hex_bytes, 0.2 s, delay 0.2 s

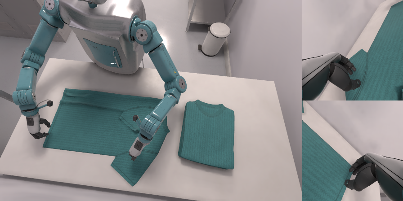R -558 798 168, 0 100 0, -11 0 -99, 27, tips 15 27 124, 21 68 125, 4 69 125. L -62 796 66, 0 100 0, 53 0 85, 27, tips 15 -26 124, 21 -68 125, 4 -68 125. Base. Camera 860, 1 92 40, 100 -1 0

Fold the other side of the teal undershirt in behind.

7F88A181C800800800B3A8008008008008057F480080080079E6D681880B801802B857F785D8138007CA8078007DB807800800800
